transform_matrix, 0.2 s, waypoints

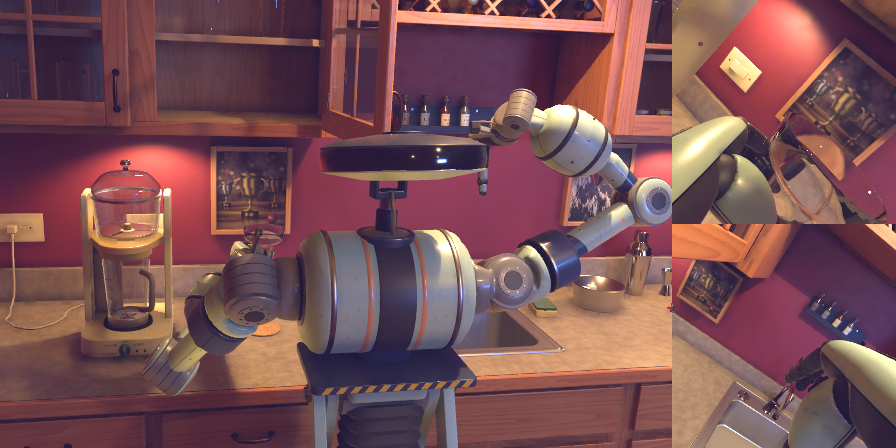R 303 -258 1443, 30 0 -96, 96 0 30, 96, tips 15 -12 123, 21 106 124, 4 106 125, -13 107 122. L 704 149 1160, 68 -69 -24, -72 -69 -1, 37, tips 15 -20 124, 21 -75 126, 4 -69 125, -13 -66 122. Camera -1094 326 1709, 95 -20 -25, -19 -98 4
right matrix: 0.004 0.955 0.296 0.303 1.000 -0.003 -0.003 -0.258 -0.002 0.296 -0.955 1.443; gripper: 0.096; thumb: 0.015 -0.012 0.123; index: 0.021 0.106 0.124; middle: 0.004 0.106 0.125; ring: -0.013 0.107 0.122
left matrix: 0.160 -0.719 0.677 0.704 -0.185 -0.695 -0.695 0.149 0.970 -0.014 -0.244 1.160; gripper: 0.037; thumb: 0.015 -0.020 0.124; index: 0.021 -0.075 0.126; middle: 0.004 -0.069 0.125; ring: -0.013 -0.066 0.122

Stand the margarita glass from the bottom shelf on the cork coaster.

left matrix: 0.160 -0.717 0.679 0.726 -0.185 -0.697 -0.692 0.150 0.970 -0.014 -0.244 1.109; gripper: 0.022; thumb: 0.019 -0.042 0.119; index: 0.020 -0.057 0.122; middle: 0.004 -0.064 0.123
